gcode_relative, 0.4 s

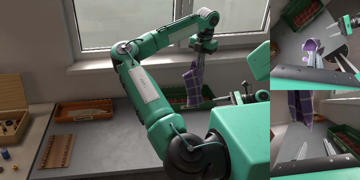R 544 -88 156, 31 92 -26, 95 -29 9, 52. L 560 17 385, 9 0 -100, -79 -61 -8, 2. Base. Camera -316 417 829, 85 -10 -52, -14 -99 -4

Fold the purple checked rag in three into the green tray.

T1 G91 G1 X-6.1 Y32.3 Z3.4 A12.1 B-3.6 C-4.0 S52.6
T2 G91 G1 X-0.3 Y-1.0 Z11.5 A-0.3 B0.1 C6.4 S0.5
